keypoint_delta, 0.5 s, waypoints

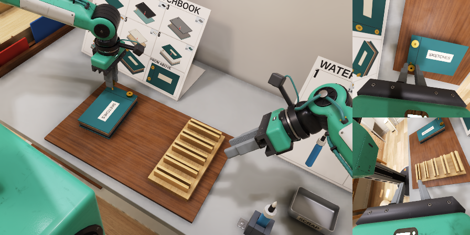R 163 556 398, -73 68 2, 39 39 84, 36. L -150 694 728, 0 100 0, -41 0 -91, 18. Base. Camera 771, 5 76 65, 100 -7 0

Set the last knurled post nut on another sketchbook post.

R500500500 L501515501503500505499500497 B500500500
